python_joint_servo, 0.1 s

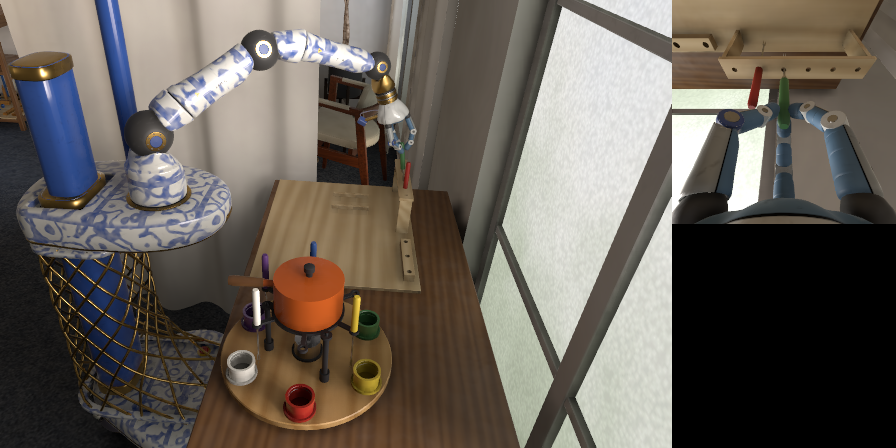R joints -38 54 -22 54 8 54 -36, 694 291 244, 39 0 -92, 45 87 19, 8, tips 0 -14 146, 11 8 147, -8 5 145. Torso joints 577. Base. Camera 556 -1083 840, -3 84 -54, 100 7 5
arm.servo_j([-0.663, 0.945, -0.376, 0.935, 0.145, 0.938, -0.631])
arm.gripper.move(0.008)
arm.move_thumb(0.000, -0.014, 0.146)
arm.move_index(0.011, 0.008, 0.147)
arm.move_middle(-0.008, 0.005, 0.145)
torso.move(0.577)
base.move(0.000, 0.000, 0.000)

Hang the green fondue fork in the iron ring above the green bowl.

arm.servo_j([-0.667, 0.891, -0.379, 0.908, 0.131, 1.019, -0.629])
arm.gripper.move(0.000)
arm.move_thumb(0.000, -0.003, 0.140)
arm.move_index(-0.002, -0.003, 0.138)
arm.move_middle(0.002, -0.001, 0.139)
